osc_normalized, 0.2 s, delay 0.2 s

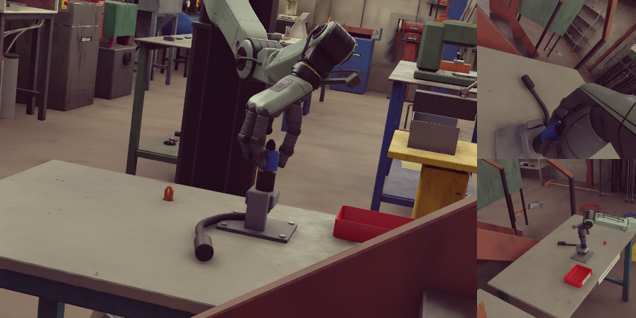R 684 430 143, 0 -1 -100, 79 -62 0, 27, tips 26 32 149, 30 78 150, 6 77 149, -13 49 73. Camera 2093 900 458, -91 -35 -21, -38 92 13

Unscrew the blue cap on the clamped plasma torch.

[0.000, 0.000, 0.000, -0.006, 0.002, 0.470, 0.79, -0.007, 0.002, 0.006, 0.000, 0.000, 0.000, 0.000, 0.000, 0.000, 0.000, 0.002, -0.012]
